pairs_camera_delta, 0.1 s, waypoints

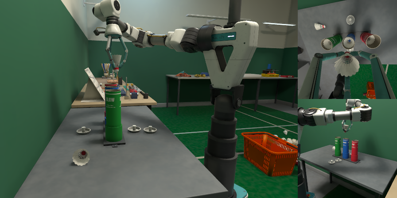R -166 -164 962, 7 99 8, 37 -10 92, 23, tips 0 -18 199, 14 9 199, -16 9 199. Base. Camera 374, 2 -98 -20

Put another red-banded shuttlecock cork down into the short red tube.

position x=-38 y=+19 z=+86 rotation rx=+0.6 ry=-0.2 rz=+0.1 grip=-14 thumb thumb_x=+0 thumb_y=+3 thumb_z=-1 index index_x=-4 index_y=-3 index_z=-2 middle middle_x=+4 middle_y=-2 middle_z=-1 | base forward=+0 left=+0 turn_left=+0.0
